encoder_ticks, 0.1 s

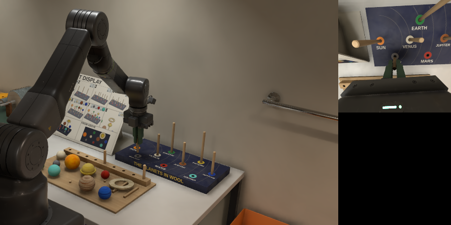R joints -13 61 63 -1 51 13, 702 82 97, 8 0 -100, 2 -100 0, 9. Torso joints 534. Base. Camera -483 -713 731, 82 46 -34, 51 -86 7
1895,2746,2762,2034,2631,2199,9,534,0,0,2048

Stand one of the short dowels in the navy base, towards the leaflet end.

1896,2752,2762,2032,2624,2198,0,534,0,0,2048
